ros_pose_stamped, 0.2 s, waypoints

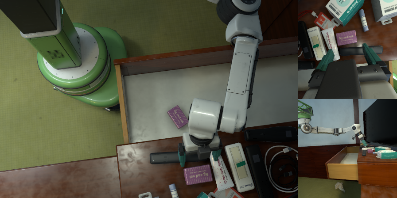R 430 -669 1125, 1 -46 -89, -100 -3 1, 93. Camera 274 -674 2055, 3 22 -97, 99 -13 0
pose: {position: {x: 0.4304, y: -0.6686, z: 1.1252}, orientation: {x: 0.697, y: -0.677, z: 0.167, w: 0.167}}
gripper: {position: 0.0931}

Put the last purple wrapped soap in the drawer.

pose: {position: {x: 0.4309, y: -0.6935, z: 1.1027}, orientation: {x: 0.693, y: -0.681, z: 0.171, w: 0.166}}
